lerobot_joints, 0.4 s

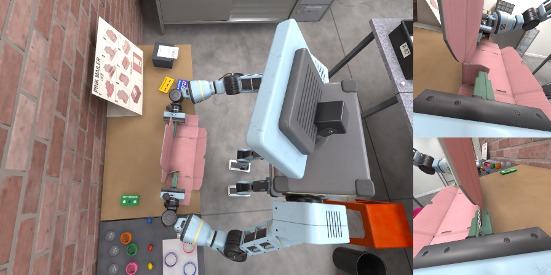R joints 52 24 -36 59 114 -73 85, 528 -110 35, 0 96 -26, 100 -1 -1, 2. L joints 44 25 -30 73 107 -71 92, 492 99 41, 0 -96 -28, -100 0 0, 0. Torso joints 470. Base. Camera 388 207 1092, -3 -29 -96, -100 -7 6
{"right_j1.pos": 52.1, "right_j2.pos": 23.6, "right_j3.pos": -35.5, "right_j4.pos": 59.1, "right_j5.pos": 114.0, "right_j6.pos": -73.1, "right_j7.pos": 85.1, "right_grip.pos": 2, "left_j1.pos": 44.1, "left_j2.pos": 25.1, "left_j3.pos": -30.4, "left_j4.pos": 73.0, "left_j5.pos": 107.2, "left_j6.pos": -71.5, "left_j7.pos": 91.9, "left_grip.pos": 0, "t1.pos": 469.7, "forward.pos": 0.0, "left.pos": 0.0, "turn_left.pos": 0.0}

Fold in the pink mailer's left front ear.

{"right_j1.pos": 52.1, "right_j2.pos": 23.8, "right_j3.pos": -35.8, "right_j4.pos": 59.5, "right_j5.pos": 113.5, "right_j6.pos": -72.9, "right_j7.pos": 85.2, "right_grip.pos": 0, "left_j1.pos": 41.1, "left_j2.pos": 34.3, "left_j3.pos": -28.9, "left_j4.pos": 81.0, "left_j5.pos": 105.7, "left_j6.pos": -73.0, "left_j7.pos": 95.8, "left_grip.pos": 0, "t1.pos": 469.5, "forward.pos": 0.1, "left.pos": 0.0, "turn_left.pos": 0.0}
